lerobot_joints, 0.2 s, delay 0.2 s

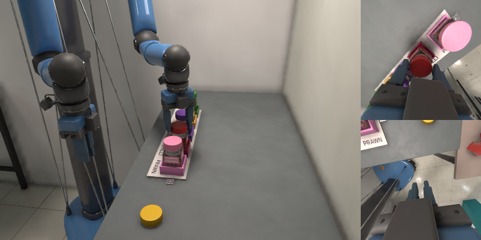R joints 28 -14 121 0 -107 -49, 309 -338 142, 0 0 -100, 36 -93 0, 17. L joints -38 9 90 0 -99 1, 407 -37 109, 0 0 -100, -60 -80 0, 64. Torso joints 804. Base. Camera 830 -733 541, -46 77 -45, 86 50 -2
{"right_j1.pos": 28.3, "right_j2.pos": -14.4, "right_j3.pos": 121.4, "right_j4.pos": 0.3, "right_j5.pos": -107.0, "right_j6.pos": -49.1, "right_grip.pos": 18, "left_j1.pos": -37.8, "left_j2.pos": 9.1, "left_j3.pos": 90.5, "left_j4.pos": -0.1, "left_j5.pos": -99.5, "left_j6.pos": 0.6, "left_grip.pos": 68, "t1.pos": 804.4, "forward.pos": 0.0, "left.pos": 0.0, "turn_left.pos": 0.0}

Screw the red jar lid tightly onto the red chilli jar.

{"right_j1.pos": 28.3, "right_j2.pos": -14.4, "right_j3.pos": 121.4, "right_j4.pos": 0.3, "right_j5.pos": -107.0, "right_j6.pos": -49.0, "right_grip.pos": 18, "left_j1.pos": -37.9, "left_j2.pos": 9.0, "left_j3.pos": 90.5, "left_j4.pos": -0.1, "left_j5.pos": -99.5, "left_j6.pos": 0.8, "left_grip.pos": 42, "t1.pos": 804.4, "forward.pos": -0.1, "left.pos": 0.1, "turn_left.pos": 0.0}
